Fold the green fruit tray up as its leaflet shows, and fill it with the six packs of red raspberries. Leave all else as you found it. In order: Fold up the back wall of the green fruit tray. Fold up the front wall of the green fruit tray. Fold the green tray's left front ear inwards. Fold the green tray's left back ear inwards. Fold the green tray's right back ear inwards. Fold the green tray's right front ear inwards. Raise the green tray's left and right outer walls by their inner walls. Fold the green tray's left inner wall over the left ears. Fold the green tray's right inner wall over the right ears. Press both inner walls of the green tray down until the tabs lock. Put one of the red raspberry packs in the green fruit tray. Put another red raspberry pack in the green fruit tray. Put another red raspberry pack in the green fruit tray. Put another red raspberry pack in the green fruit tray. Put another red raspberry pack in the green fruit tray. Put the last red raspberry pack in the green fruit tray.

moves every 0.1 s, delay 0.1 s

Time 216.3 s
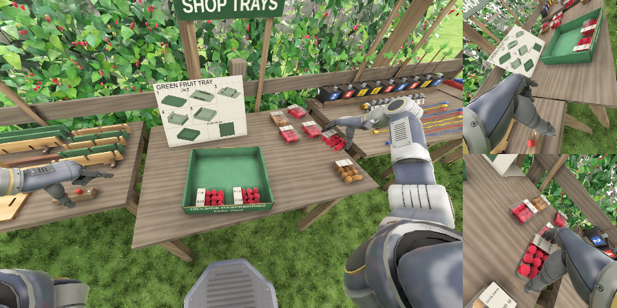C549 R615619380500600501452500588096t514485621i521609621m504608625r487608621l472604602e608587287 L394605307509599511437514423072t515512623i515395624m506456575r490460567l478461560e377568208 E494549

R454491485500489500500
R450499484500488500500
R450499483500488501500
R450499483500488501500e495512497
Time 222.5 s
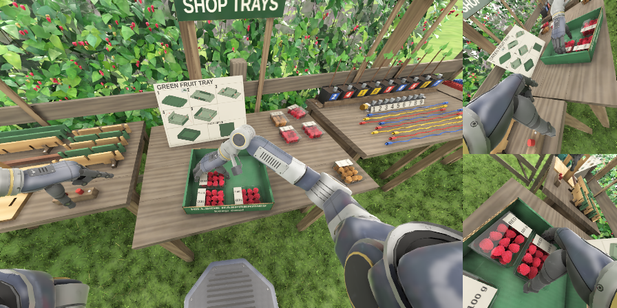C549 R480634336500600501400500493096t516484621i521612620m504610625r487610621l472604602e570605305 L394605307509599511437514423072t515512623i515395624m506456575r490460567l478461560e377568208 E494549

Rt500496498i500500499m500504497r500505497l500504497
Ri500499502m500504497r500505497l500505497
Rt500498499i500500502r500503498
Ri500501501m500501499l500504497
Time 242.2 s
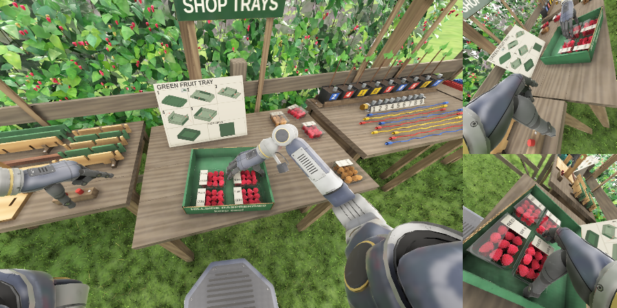C549 R513634337500600500400500493096t514478618i521615619m504613621r488614618l473607600e587610290 L394605307509599511437514423072t515512623i515395624m506456575r490460567l478461560e377568208 E494549

Rr500501499l499504497
hold
hold
hold
Ri500499500
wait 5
R501496499
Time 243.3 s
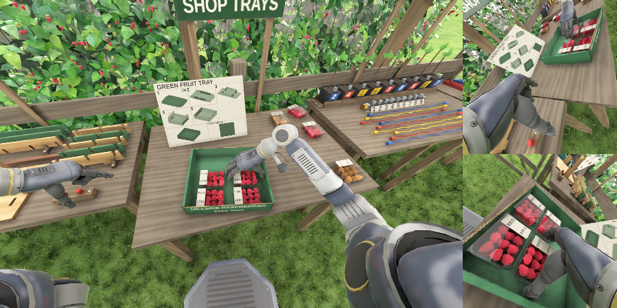C549 R513634337500600500400500493096t515479618i521614619m504615620r488615617l472613596e587610290 L394605307509599511437514423072t515512623i515395624m506456575r490460567l478461560e377568208 E494549

R501479499
R501460499
R501453499
R500456499
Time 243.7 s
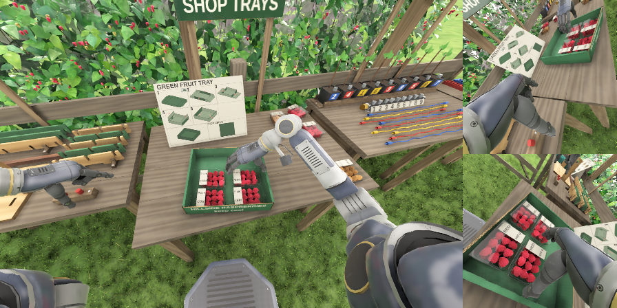C549 R513619337500600500400500493096t515479618i521614619m504615620r488615617l472613596e588604296 L394605307509599511437514423072t515512623i515395624m506456575r490460567l478461560e377568208 E494549

R500473499
R501491499
hold
hold
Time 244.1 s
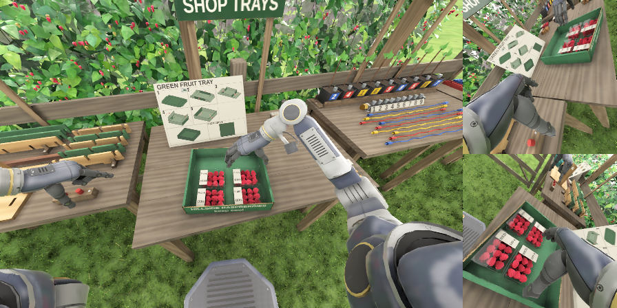C549 R513612337500600500400500493096t515479618i521614619m504615620r488615617l472613596e588601299 L394605307509599511437514423072t515512623i515395624m506456575r490460567l478461560e377568208 E494549

hold
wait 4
B500499501
B500493506
B499483515
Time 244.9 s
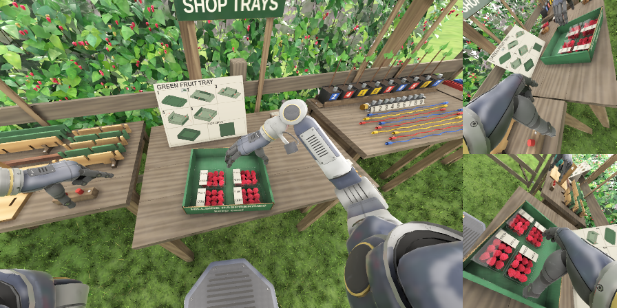C549 R513613337500600500400500493096t515479618i521614619m504615620r488615617l472613596e589601299 L394605307509599511437514423072t515512623i515395624m506456575r490460567l478461560e378568207 E494549

B499472525
B500462534
B500454542
B500447548
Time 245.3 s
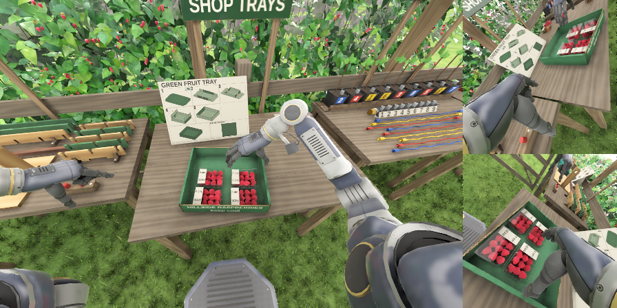C549 R514612337500600500400500493096t515479618i521614619m504615620r488615617l472613596e589601299 L395605307509599511437514423072t515512623i515395624m506456575r490460567l478461560e378568208 E494549

B501441552
B501437556
B501436559
B501435560
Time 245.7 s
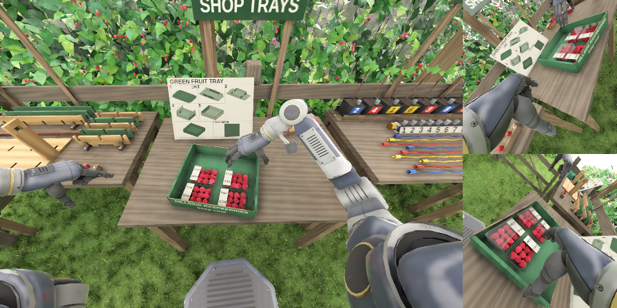C549 R513613337500600500400500493096t515479618i521614619m504615620r488615617l472613596e590601301 L394605307509599511437514423072t515512623i515395624m506456575r490460567l478461560e381568205 E494549

B501436558
B501439555
B501444551
B500450546
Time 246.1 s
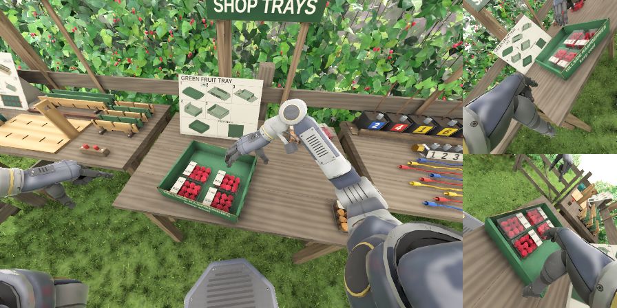C549 R513613337500600500400500493096t515479618i521614619m504615620r488615617l472613596e587601299 L394605307509599511437514423072t515512623i515395624m506456575r490460567l478461560e377568208 E494549

B500458539
B500466530
B500476521
B500487512
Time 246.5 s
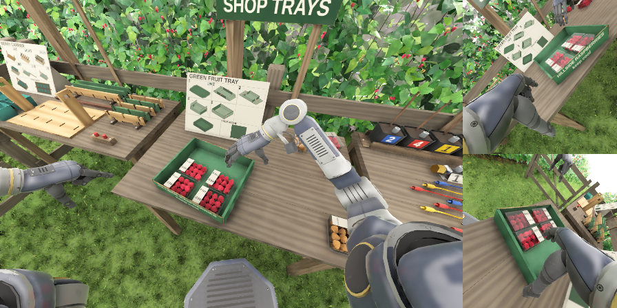C549 R513613337499600500400499493096t515479618i521614619m504615620r488615617l472613596e587601300 L393605307508599511437514423072t515512623i515395624m506456575r490460567l478461560e377568207 E494549

hold
hold
hold
hold
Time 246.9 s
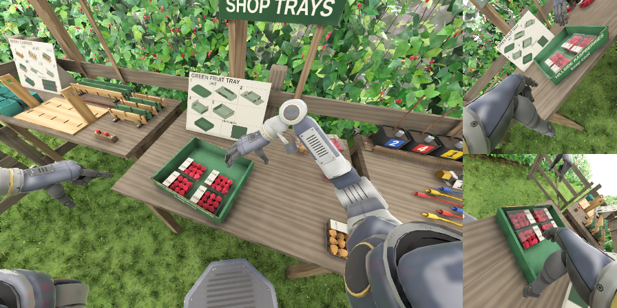C549 R513613337500600500400500493096t515479618i521614619m504615620r488615617l472613596e588601299 L394605307509599511437514423072t515512623i515395624m506456575r490460567l478461560e377568208 E494549

hold
hold
hold
hold
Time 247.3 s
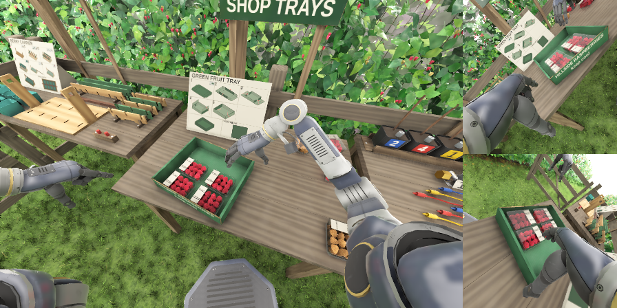C549 R513613337500600500400500493096t515479618i521614619m504615620r488615617l472613596e588601299 L394605307509599511437514423072t515512623i515395624m506456575r490460567l478461560e377568208 E494549

hold
hold
hold
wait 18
R514501500500508500500
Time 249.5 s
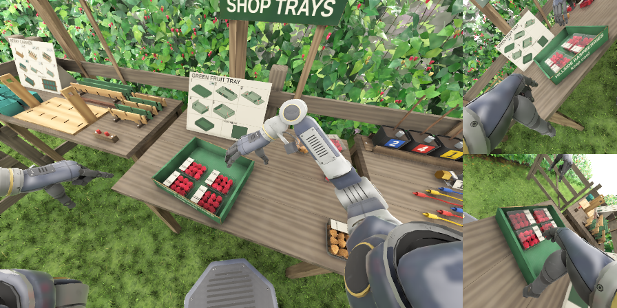C549 R513613337500600500400500493096t515479618i521614619m504615620r488615617l472613596e588601299 L394605307509599511437514423072t515512623i515395624m506456575r490460567l478461560e377568208 E494549

R528502502500515500500t500499500i500501500m500501500r500501499
R533501502500517500500
R532501502500518500500
R532502503500518500500
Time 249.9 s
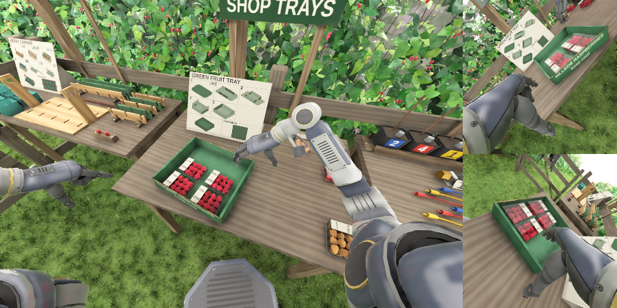C549 R524613338500600500401500515096t515478618i521615619m504616620r488616616l472613596e594605289 L394605307509599511437514423072t515512623i515395624m506456575r490460567l478461560e377568208 E494549

R532502503500517500500i500501499m500501499r500501500l500501499
R531502502500517500500e511506478
R531502502500518500500t500499499m500501499
R532502502500518500500
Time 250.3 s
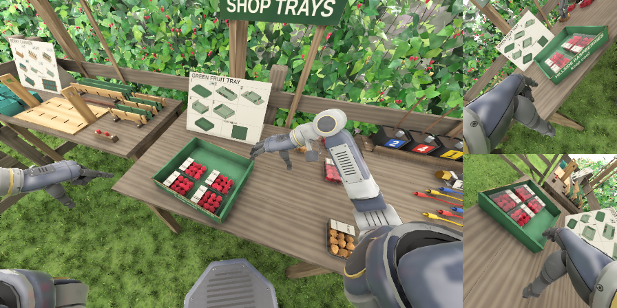C549 R538614340499600500409499541096t516478618i521616618m504617619r488617616l472613596e598609279 L394605307509599511437514423072t515512623i515395624m506456575r490460567l478461560e377568208 E494549

R532502502500517499500i500501499m500501499r500501499l500502498
R531502503500517499500
R531502503500518500500l500503498
R532502502500518500500
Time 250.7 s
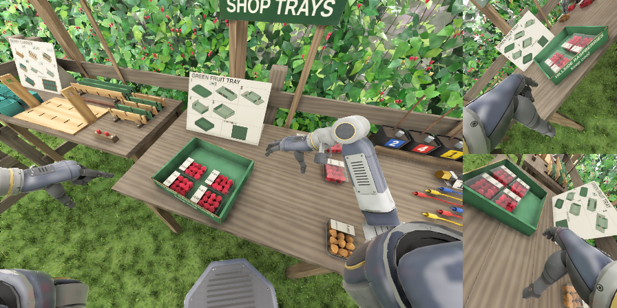C549 R552615341500600500423500564096t516477617i521617617m504618618r487618615l473612597e599612271 L394605307509599511437514423072t515512623i515395624m506456575r490460567l478461560e377568208 E494549

R531502502500517500500e504503485
R531502502500517500500e504501486
R532502503500518500500t500499499i500501500m500501500r500501499l500501499
R532502503500518500500
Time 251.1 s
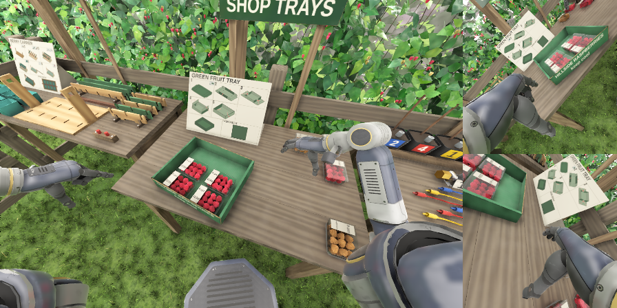C549 R566616343499600500444499583096t516477617i521617617m504618618r487618615l472615594e600614265 L394605307509599511437514423072t515512623i515395624m506456575r490460567l478461560e377568208 E494549

R531502502500517499500t500498499i500501499m500501499
R531502502500517499500
R531502503500518500500
R531502503500518500500
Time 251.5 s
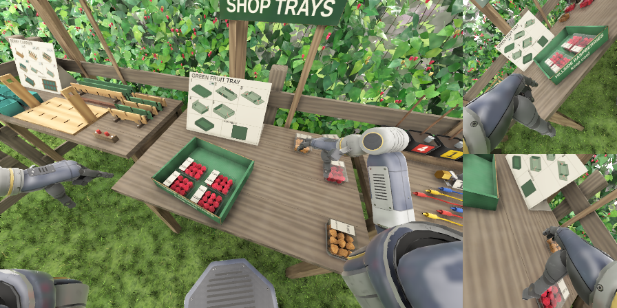C549 R580618344499600500468500595096t516475616i521618616m504619618r487619614l472616594e600615261 L394605307509599511437514423072t515512623i515395624m506456575r490460567l478461560e377568208 E494549

R532502502500517500500m500501500r500501500l500501499
R532502502500517500500e503498495
R531502502500518499500t500499499i500501499m500501499r500501499e504498496
R531502502500518499500e502498498
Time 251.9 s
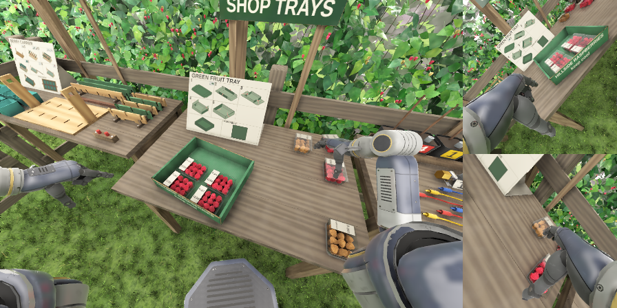C549 R594619346499600500495500600096t516475616i521619616m504620617r487620614l472616593e601615259 L394605307509599511437514423072t515512623i515395624m506456575r490460567l478461560e377568208 E494549

R531502502500517500500e501498499
R531502503500517500500e502498500
R529502502500516499500
R518501501500510499500
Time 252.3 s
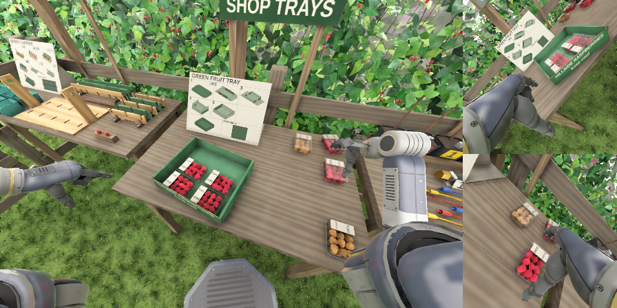C549 R607620347499600500522500598096t516474615i521619615m504620617r487621613l472617593e601614259 L394605307509599511437514423072t515512623i515395624m506456575r490460567l478461560e377568208 E494549

hold
R500499499
hold
hold
hold
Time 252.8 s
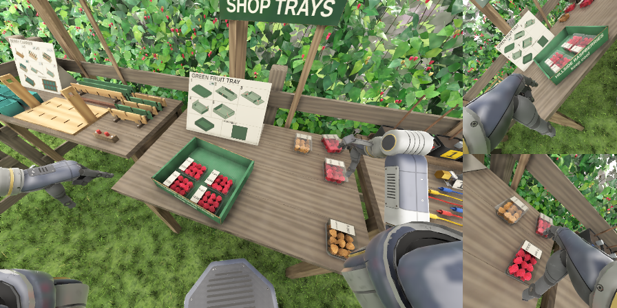C549 R610620347500600500527500596096t516474615i521619615m504620617r487621613l472617593e601614259 L394605307509599511437514423072t515512623i515395624m506456575r490460567l478461560e377568208 E494549

R499500499
hold
R499500499
hold
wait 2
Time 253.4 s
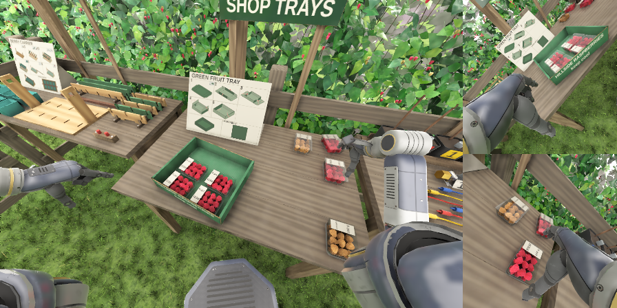C549 R610620347500600500527500596096t516474615i521619615m504620617r487621613l472617593e601614259 L394605307509599511437514423072t515512623i515395624m506456575r490460567l478461560e377568208 E494549

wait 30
R499515499500501500500
R498531498500502500500
R499535498
R499531499
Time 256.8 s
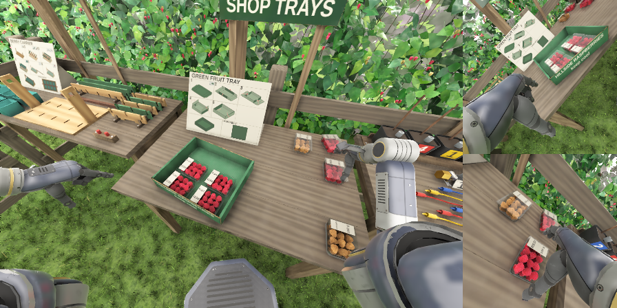C549 R609629347500600500529500596096t516474615i521620615m504620617r487621613l472617593e598618257 L394605307509599511437514423072t515512623i515395624m506456575r490460567l478461560e377568208 E494549

R499520499
R501509499
hold
hold
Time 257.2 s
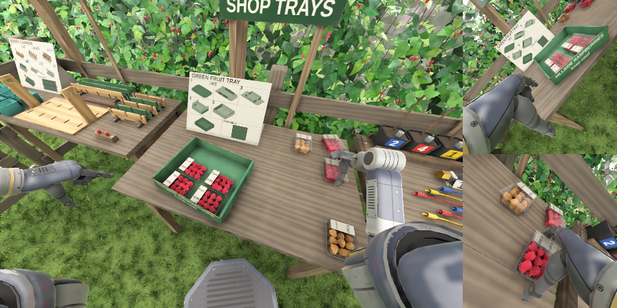C549 R609637347500600500529500596096t516474615i521620615m504620617r487621613l472617593e592622254 L394605307509599511437514423072t515512623i515395624m506456575r490460567l478461560e377568208 E494549

Rt499502502i500497503m500497503r500497503l500497503
Rt499505503m500496503r500496503l500496503
Ri500495503m500495503r500495503l500496504
Ri500493504m500495504r500494503l500495504
Rm500495503r500495503l500495504
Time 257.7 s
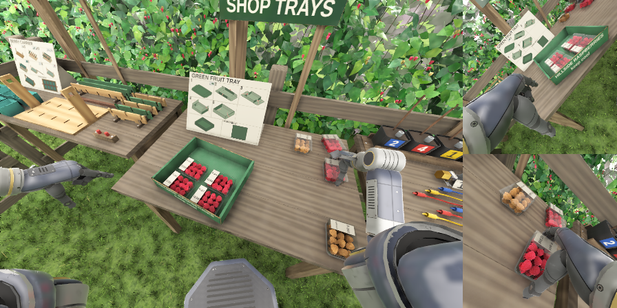C549 R609637347500600500529500596096t515478617i521616618m504616619r487617616l472613596e592622254 L394605307509599511437514423072t515512623i515395624m506456575r490460567l478461560e377568208 E494549

Rt501501501i500495503m500495503r500496503
Rt501502501i500502499m500494503r500497503l500496503
R500500499t500503502i500503498m500495503r500496503l500494504
Rt500504502m500495502r500494502
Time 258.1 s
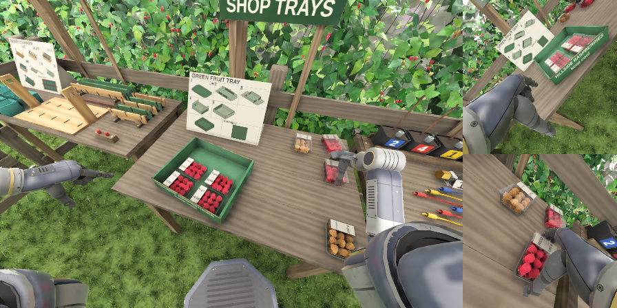C549 R609637347500600500529500596096t515481619i521613620m504609624r487611620l472607601e592622254 L394605307509599511437514423072t515512623i515395624m506456575r490460567l478461560e377568208 E494549

Rt500504503m500494501r500493501l500496503
Rt500502501i500499501m500499500r500497500l500499500
Rt499507502i500496502m500499500l500501499
Rt499513503i500494502m500498500l500502499
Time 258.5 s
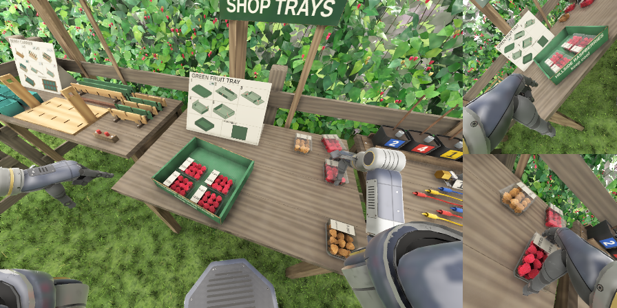C549 R609637347500600500529500596096t515481620i521614619m504606625r487606621l472602604e592622254 L394605307509599511437514423072t515512623i515395624m506456575r490460567l478461560e377568208 E494549

Rm500496501r500497501
Rt499508502m500493501r501499500
Rt498506501i500497501r501498501
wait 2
Rr500496501
